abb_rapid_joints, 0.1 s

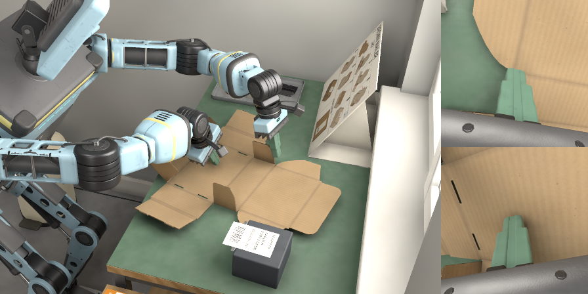R joints 128 -8 -102 70 -87 53 -89, 537 201 16, 16 42 -89, -16 -88 -45, 0. L joints 117 33 -72 67 75 -85 21, 702 254 57, 26 -8 -96, -20 -98 3, 0. Torso joints 286. Base. Camera 980 -960 1046, -27 74 -62, 93 36 2
T_ROB_R: MoveAbsJ [127.9,-8.2,-102.2,70.2,-87.1,52.6,-89.3], vmax, fine, tool0;
T_ROB_R: g_MoveTo 0.0;
T_ROB_L: MoveAbsJ [116.8,32.8,-72.3,67.1,74.6,-84.8,20.8], vmax, fine, tool0;
T_ROB_L: g_MoveTo 0.0;
Set_torso [286.3];
Set_base [0.0,0.0,0.0];

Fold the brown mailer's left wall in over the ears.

T_ROB_R: MoveAbsJ [127.0,-8.8,-102.8,69.1,-87.3,52.5,-89.7], vmax, fine, tool0;
T_ROB_R: g_MoveTo 0.5;
T_ROB_L: MoveAbsJ [117.3,36.6,-71.3,74.1,75.8,-88.0,23.9], vmax, fine, tool0;
Set_base [-0.1,-0.1,0.0];
